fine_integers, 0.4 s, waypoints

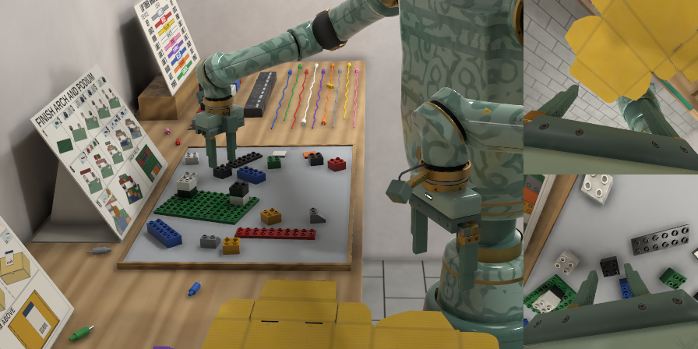R 372 -521 52, 2 0 -100, -92 -39 -2, 48. L 318 320 168, 0 0 -100, -1 -100 0, 110. Base. Camera 905 1207 736, -32 -87 -37, -93 36 -6
37154,-52116,5157,-26129,17278,-246,4756,31820,31987,16821,-31389,157,-51,11000,0,0,0

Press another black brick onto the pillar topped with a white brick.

37210,-52040,3223,-26137,17273,-282,4756,31822,32007,16809,-31389,155,-51,11000,-1,0,-2
